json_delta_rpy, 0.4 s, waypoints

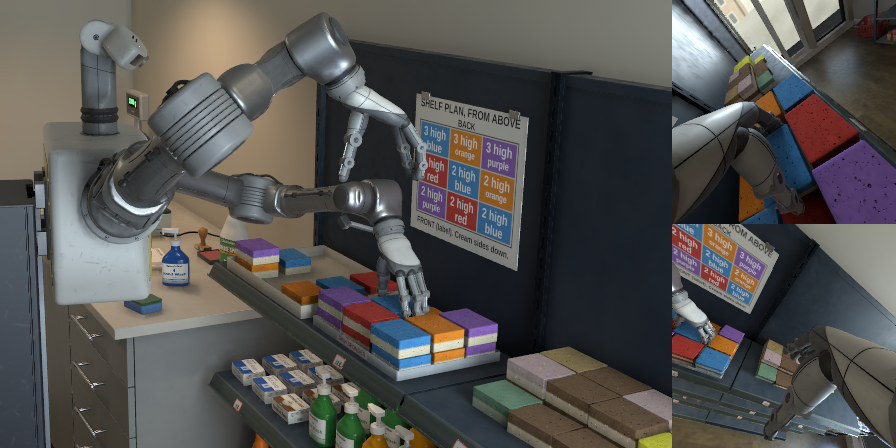R 465 -315 417, 0 0 -100, 100 0 0, 104, tips 9 -10 133, 25 112 135, 7 113 135, -11 113 131. L 626 -7 67, -2 1 -100, -19 98 1, 104, tips 9 11 132, 25 -113 134, 6 -114 135, -11 -114 131. Base. Camera -84 -1800 733, 30 92 -25, 95 -30 3

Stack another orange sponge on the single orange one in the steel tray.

{"right": {"position": {"x": 0.1, "y": 0.3, "z": 0.0}, "rotation": {"roll": -0.1, "pitch": 0.0, "yaw": 0.0}}, "left": {"position": {"x": 0.6, "y": 1.9, "z": 8.0}, "rotation": {"roll": -6.1, "pitch": -1.9, "yaw": 0.6}, "thumb": {"thumb_x": -0.2, "thumb_y": 1.1, "thumb_z": -0.5}, "index": {"index_x": 0.0, "index_y": -1.9, "index_z": -0.5}, "middle": {"middle_x": -0.1, "middle_y": -1.3, "middle_z": -0.3}, "ring": {"ring_x": 0.1, "ring_y": -1.1, "ring_z": -0.1}}, "base": {"forward": 0.1, "left": 0.0, "turn_left": 0.0}}
